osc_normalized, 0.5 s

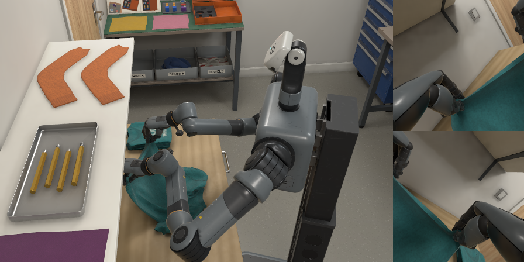R 594 -135 186, 34 5 -94, 93 13 34, 0, tips 15 39 123, 24 51 125, 6 52 126, -13 47 121. L 592 95 186, 34 -2 -94, -94 4 -34, 0, tips 15 -37 124, 24 -53 126, 6 -54 126, -13 -48 121. Base. Camera 49 1025 1273, 22 -74 -64, -96 -27 -2

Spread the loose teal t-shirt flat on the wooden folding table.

[0.140, -0.001, -0.195, -0.015, 0.091, -0.043, 1.00, 0.000, 0.000, 0.000, 0.000, 0.000, 0.000, 0.000, 0.000, 0.000, 0.000, 0.000, 0.000, 0.143, 0.008, -0.192, 0.000, 0.091, 0.002, 1.00, 0.000, 0.000, 0.000, 0.000, 0.000, 0.000, 0.000, 0.000, 0.000, 0.000, 0.000, 0.000, 0.000, 0.000, 0.000]
